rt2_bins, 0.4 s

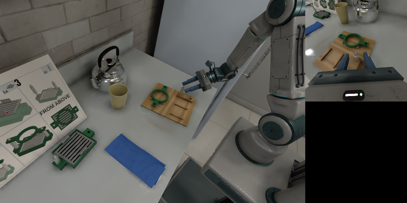R 469 -65 80, 55 60 -58, 74 -67 1, 44. Camera 228 601 646, 37 -58 -73, -73 -67 16

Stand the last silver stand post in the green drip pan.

0 137 138 107 128 128 128 152
